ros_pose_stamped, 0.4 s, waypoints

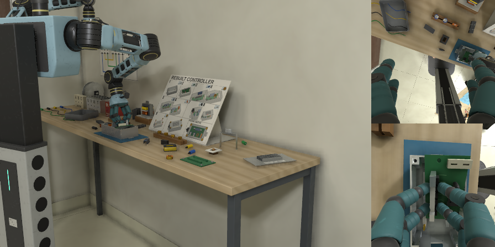R 375 -124 62, -14 -31 -94, -96 29 5, 7, tips 19 -10 131, 19 14 131, -19 12 131, -19 -11 130. L 474 141 416, 0 0 -100, 0 -100 0, 112, tips 19 66 131, 19 -66 131, -19 -66 131, -19 66 131. Base. Camera -1102 -1337 461, 84 50 -21, 51 -86 -1
right_pose: {position: {x: 0.3747, y: -0.1236, z: 0.0618}, orientation: {x: 0.589, y: -0.790, z: 0.083, w: 0.151}}
right_gripper: {position: 0.0071}
right_thumb: {thumb_x: 0.0186, thumb_y: -0.0097, thumb_z: 0.1310}
right_index: {index_x: 0.0186, index_y: 0.0136, index_z: 0.1312}
right_middle: {middle_x: -0.0186, middle_y: 0.0124, middle_z: 0.1309}
right_ring: {ring_x: -0.0186, ring_y: -0.0109, ring_z: 0.1303}
left_pose: {position: {x: 0.4736, y: 0.1410, z: 0.4163}, orientation: {x: -1.000, y: -0.001, z: 0.001, w: 0.000}}
left_gripper: {position: 0.1117}
left_thumb: {thumb_x: 0.0186, thumb_y: 0.0661, thumb_z: 0.1310}
left_index: {index_x: 0.0186, index_y: -0.0661, index_z: 0.1310}
left_middle: {middle_x: -0.0186, middle_y: -0.0661, middle_z: 0.1310}
left_ring: {ring_x: -0.0186, ring_y: 0.0661, ring_z: 0.1310}
base: {forward: 0.0000, left: 0.0000, turn_left: 0.000}

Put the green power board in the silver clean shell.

right_pose: {position: {x: 0.3780, y: -0.1204, z: 0.0657}, orientation: {x: 0.590, y: -0.792, z: 0.076, w: 0.134}}
right_gripper: {position: 0.0000}
right_thumb: {thumb_x: 0.0186, thumb_y: -0.0011, thumb_z: 0.1277}
right_index: {index_x: 0.0186, index_y: -0.0036, index_z: 0.1231}
right_middle: {middle_x: -0.0186, middle_y: -0.0036, middle_z: 0.1229}
right_ring: {ring_x: -0.0186, ring_y: 0.0048, ring_z: 0.1230}
left_pose: {position: {x: 0.4736, y: 0.1409, z: 0.4161}, orientation: {x: -1.000, y: -0.001, z: 0.000, w: 0.000}}
base: {forward: 0.0000, left: -0.0001, turn_left: 0.000}
